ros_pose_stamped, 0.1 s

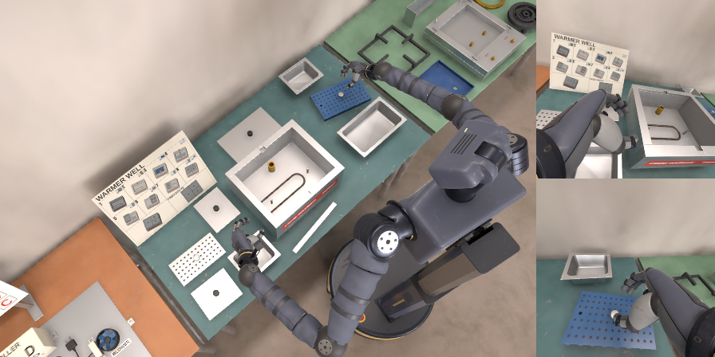R 747 -202 148, 15 41 -90, 94 -34 0, 46, tips 15 16 124, 24 77 125, 7 77 125, -10 40 66, -22 39 60. L 360 471 258, 33 -69 -64, -91 -42 0, 44, tips 15 -17 124, 23 -76 125, 6 -77 125, -10 -41 66, -21 -39 60. Base. Camera -76 589 1737, 35 -16 -92, -51 -86 -5
right_pose: {position: {x: 0.7467, y: -0.2018, z: 0.1477}, orientation: {x: -0.797, y: -0.561, z: -0.183, w: 0.129}}
right_gripper: {position: 0.0458}
right_thumb: {thumb_x: 0.0149, thumb_y: 0.0164, thumb_z: 0.1243}
right_index: {index_x: 0.0235, index_y: 0.0769, index_z: 0.1255}
right_middle: {middle_x: 0.0065, middle_y: 0.0775, middle_z: 0.1253}
right_ring: {ring_x: -0.0100, ring_y: 0.0403, ring_z: 0.0663}
right_little: {little_x: -0.0218, little_y: 0.0388, little_z: 0.0597}
left_pose: {position: {x: 0.3596, y: 0.4713, z: 0.2579}, orientation: {x: 0.765, y: -0.487, z: 0.357, w: 0.225}}
left_gripper: {position: 0.0438}
left_thumb: {thumb_x: 0.0153, thumb_y: -0.0173, thumb_z: 0.1240}
left_index: {index_x: 0.0232, index_y: -0.0757, index_z: 0.1249}
left_middle: {middle_x: 0.0064, middle_y: -0.0765, middle_z: 0.1249}
left_ring: {ring_x: -0.0099, ring_y: -0.0406, ring_z: 0.0661}
left_little: {little_x: -0.0210, little_y: -0.0390, little_z: 0.0595}
base: {forward: 0.0000, left: 0.0000, turn_left: 0.000}

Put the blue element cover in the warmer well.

right_pose: {position: {x: 0.7468, y: -0.2016, z: 0.1293}, orientation: {x: -0.797, y: -0.561, z: -0.182, w: 0.129}}
right_gripper: {position: 0.0456}
right_thumb: {thumb_x: 0.0151, thumb_y: 0.0167, thumb_z: 0.1244}
right_index: {index_x: 0.0236, index_y: 0.0775, index_z: 0.1254}
right_middle: {middle_x: 0.0068, middle_y: 0.0776, middle_z: 0.1254}
right_ring: {ring_x: -0.0100, ring_y: 0.0406, ring_z: 0.0662}
right_little: {little_x: -0.0215, little_y: 0.0389, little_z: 0.0598}
left_pose: {position: {x: 0.3597, y: 0.4715, z: 0.2399}, orientation: {x: 0.765, y: -0.487, z: 0.357, w: 0.225}}
left_thumb: {thumb_x: 0.0154, thumb_y: -0.0173, thumb_z: 0.1240}
left_index: {index_x: 0.0231, index_y: -0.0750, index_z: 0.1248}
left_middle: {middle_x: 0.0065, middle_y: -0.0772, middle_z: 0.1247}
left_ring: {ring_x: -0.0099, ring_y: -0.0406, ring_z: 0.0663}
left_little: {little_x: -0.0216, little_y: -0.0390, little_z: 0.0596}
